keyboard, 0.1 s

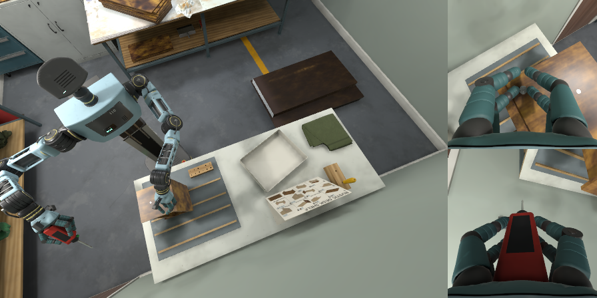R -713 825 -89, 45 67 -59, 79 0 61, 35, tips 19 -27 129, 19 24 129, -19 25 130, -19 -24 130. L -331 959 20, -7 80 -59, -98 5 19, 5, tips 19 11 131, 19 -10 131, -19 -13 131, -19 16 131. Base. Camera 1335, -4 94 34, 100 4 0

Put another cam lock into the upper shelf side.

R> x15 L> r2 z16 middle 0 -1 0
